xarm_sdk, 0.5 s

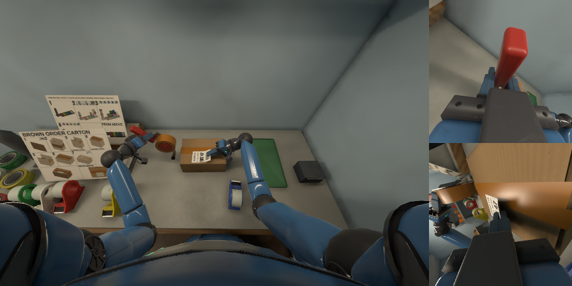R 559 29 128, 0 82 -57, 0 -57 -82, 4. L 603 352 231, 88 -26 -41, 5 -79 61, 26. Base. Head 0 52. Camera 106 1 814, 61 0 -79, 0 -100 0
right.set_servo_cartesian([558.7, 28.6, 127.7, -124.9, 0.2, 0.1])
right.set_gripper_position(33)
left.set_servo_cartesian([602.5, 352.5, 230.6, 123.8, -43.0, 49.0])
left.set_gripper_position(239)
base.move(0.0, 0.0, 0.0)
head.move(0.0, 52.1)

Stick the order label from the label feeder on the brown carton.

right.set_servo_cartesian([558.1, 27.7, 127.5, -124.9, 0.1, 0.1])
right.set_gripper_position(84)
left.set_servo_cartesian([601.8, 351.9, 231.8, 123.2, -42.8, 49.4])
left.set_gripper_position(0)
base.move(0.0, 0.1, 0.0)
